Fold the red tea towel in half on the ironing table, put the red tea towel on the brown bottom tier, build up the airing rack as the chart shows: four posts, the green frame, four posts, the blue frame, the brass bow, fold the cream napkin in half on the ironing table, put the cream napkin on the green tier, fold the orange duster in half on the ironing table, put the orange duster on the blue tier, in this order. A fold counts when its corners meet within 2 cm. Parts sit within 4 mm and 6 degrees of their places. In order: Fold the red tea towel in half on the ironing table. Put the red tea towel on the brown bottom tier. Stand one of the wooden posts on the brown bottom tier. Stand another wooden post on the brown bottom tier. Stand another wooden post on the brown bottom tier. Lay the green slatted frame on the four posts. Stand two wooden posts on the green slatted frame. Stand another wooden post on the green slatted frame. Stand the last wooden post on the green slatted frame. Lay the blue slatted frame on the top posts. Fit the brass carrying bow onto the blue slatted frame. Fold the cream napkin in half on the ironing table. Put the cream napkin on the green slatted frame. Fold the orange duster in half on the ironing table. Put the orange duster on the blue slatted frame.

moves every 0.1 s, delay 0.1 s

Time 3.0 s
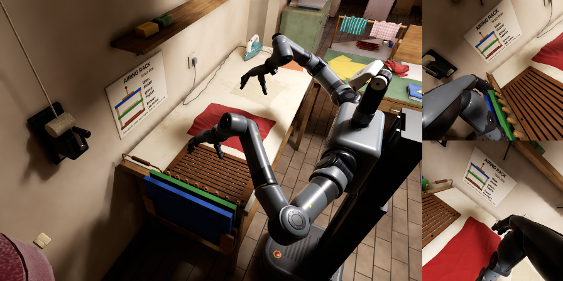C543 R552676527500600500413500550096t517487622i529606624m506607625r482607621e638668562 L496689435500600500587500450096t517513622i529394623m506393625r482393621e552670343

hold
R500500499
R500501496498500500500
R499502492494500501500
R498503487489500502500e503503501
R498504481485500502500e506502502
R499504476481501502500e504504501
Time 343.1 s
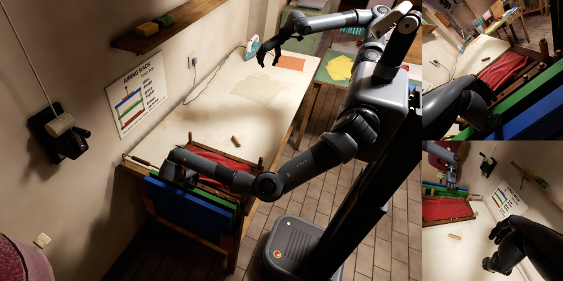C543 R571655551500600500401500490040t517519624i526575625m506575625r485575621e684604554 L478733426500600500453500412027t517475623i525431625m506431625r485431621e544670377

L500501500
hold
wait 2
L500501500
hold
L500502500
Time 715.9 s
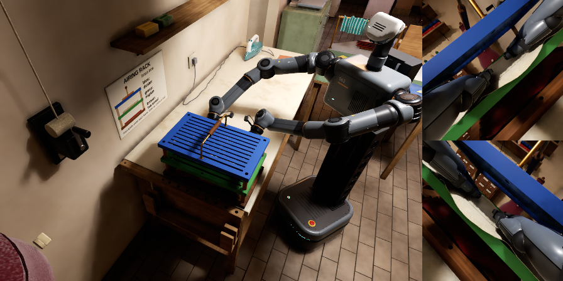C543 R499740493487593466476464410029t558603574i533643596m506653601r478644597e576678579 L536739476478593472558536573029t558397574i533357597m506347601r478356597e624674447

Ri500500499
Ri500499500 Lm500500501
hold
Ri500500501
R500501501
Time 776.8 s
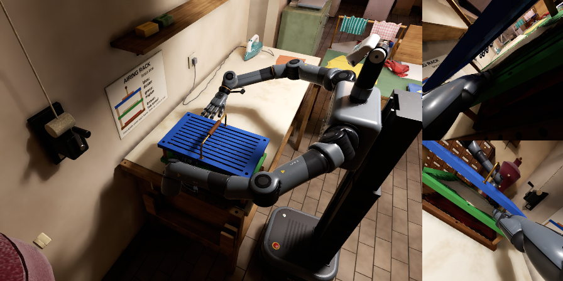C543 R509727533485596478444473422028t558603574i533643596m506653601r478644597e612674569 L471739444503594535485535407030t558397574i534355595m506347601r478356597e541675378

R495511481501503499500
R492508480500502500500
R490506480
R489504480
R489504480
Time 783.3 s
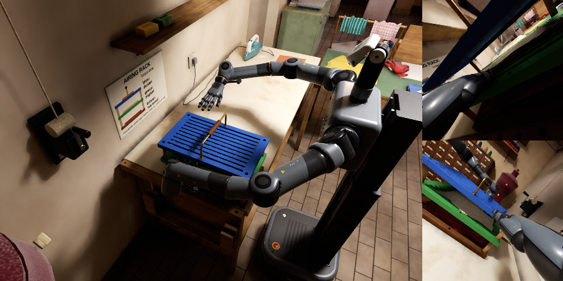C543 R505713538483595472453467418028t558603574i533643596m506653602r478645596e607671566 L471739444503594535485535408030t558397574i534355595m506347601r478356597e541675378

hold
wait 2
L500499500500500500500
L500497500501500500500
L499496501504500498500
L499495504506500497500
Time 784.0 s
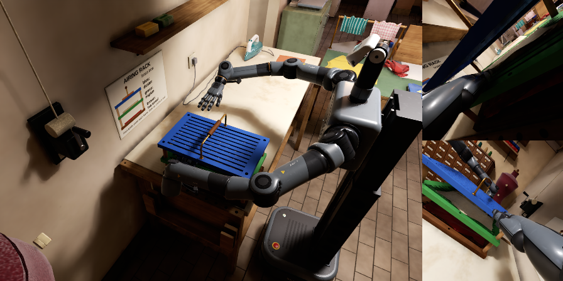C543 R504713538483595472453467418028t558603574i533643596m506653602r478645596e607671566 L471738444504593537486537408028t558397574i534355595m506349604r478356597e541675377

L498495508506499497500m500498498
L498496512506498497500m500497497e501511506
L496497515504497497500
L494499515501497498500
L493499514500497498500
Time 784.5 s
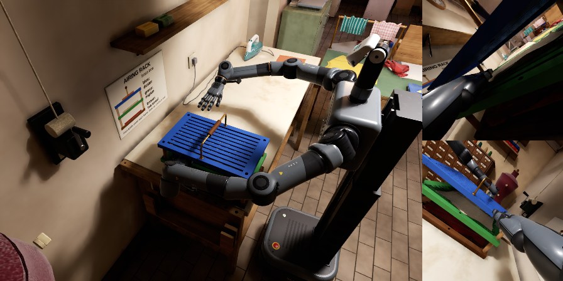C543 R504713537483595472453467418028t558603574i533643596m506653602r478645596e607671566 L470736450508589546491546412029t558397574i534355595m506347602r478356597e541679381

L494499511500496498500
L494500507499497498500
L495501503497499498500
L496501499494500498500
L497501495493500499500
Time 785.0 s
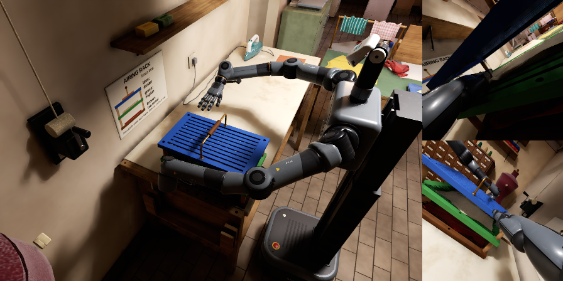C543 R504713537483595472452467418028t558603574i533643596m506653602r478645596e607671566 L467736454510590542497542409029t558397574i534355595m506347602r478356597e538679388

L498500494492500500500
L499499494492500500500
hold
L500500499
hold
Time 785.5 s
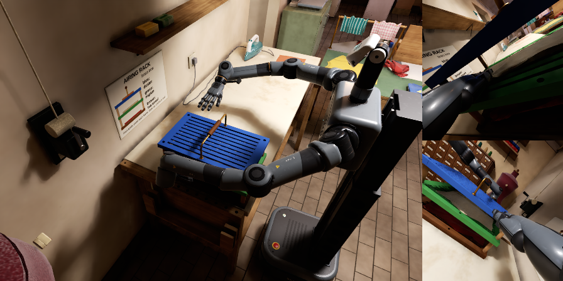C543 R504713537483595472453467418028t558603574i533643596m506653602r478645596e607671566 L466736452510594533497533406029t558397574i534355595m506347602r478356597e537677387

hold
hold
L499500501498500502500
L499500501497500504500
L499500501498500503500
L500501499498500501500
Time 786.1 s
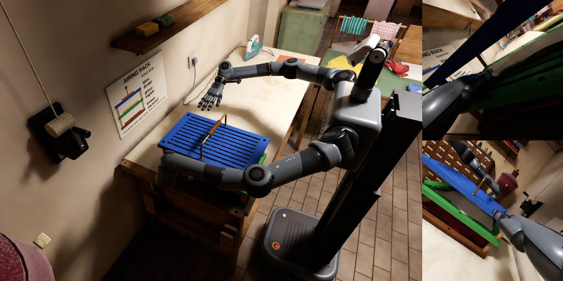C543 R504713538483595472452467418028t558603574i533643596m506653602r478645596e607671566 L465736452507595531496531405029t558397574i534355595m506347602r478356597e538676387

L500501499498500500500
L500501499
L500502500499500500500
hold
Lm500501501
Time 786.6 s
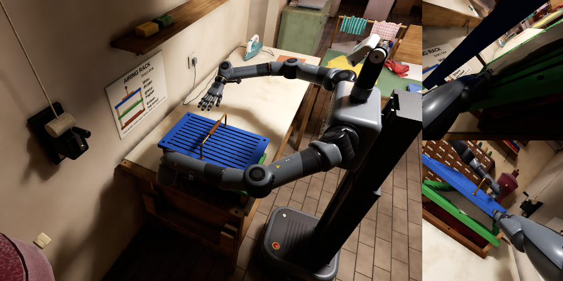C543 R504713537483595472453467418028t558603574i533643596m506653602r478645596e607671566 L465737452506596528496528404030t558397574i534355595m506346600r478356597e538676387

hold
hold
R502505499501502499500 L500499500m500502502
R504510498501504499500 L500498500
R507515496501505499500 L500497499
R509518495502507499500 L500497499
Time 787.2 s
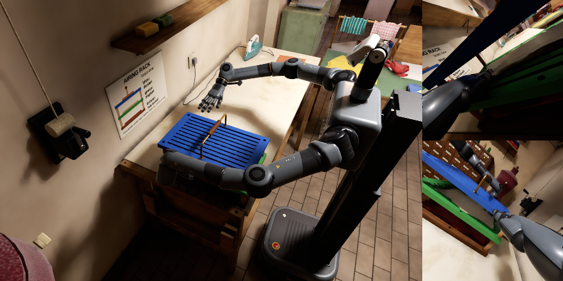C543 R506716537483595474449469420028t558603574i533643596m506653602r478645596e608671567 L465737452507596528496528404030t558397574i534355595m506347601r478356597e538676386

R510518494503508499500 L500498498
R511518493502508498500 L501499498
R509516489501506499500 L501501498m500499499
R507515485501505500500 L500502499
R504513482501505500500 L500502500
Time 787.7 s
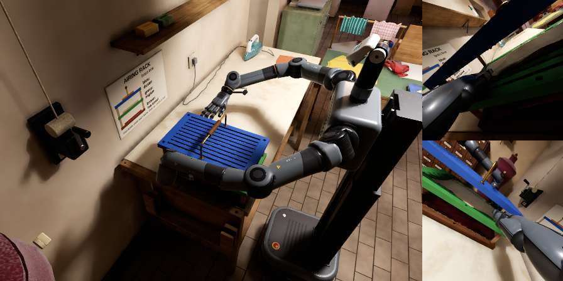C543 R510726532482596480438473426028t558603574i533643596m506653602r478645596e616673572 L465736451506596528496528404029t558397574i534355595m506347602r478356597e538675386

R501511481500505499500 L500502501
R497509481500504499500 L500502500
R493507481500503500500 L500502500
R489506481 Lm500501501
R487504482500501500500 Lr500501501
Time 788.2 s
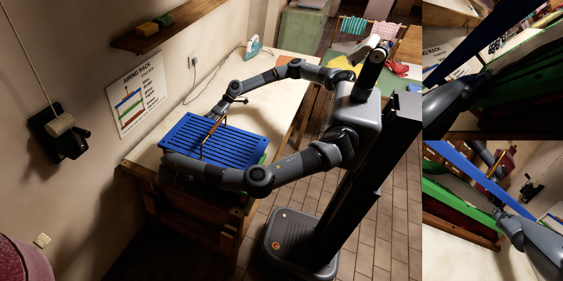C543 R508731521482597482432474431028t558603574i533643596m506653602r478645596e613674570 L465737451506596528496528404030t558397574i534355595m506346600r478356596e538676386

R487503483500502500500 Lm500502502
R487503483 Lm500502503r500501502
R486504483
R486505484500501500500 Lm500502503
R487505486 Lr500500501
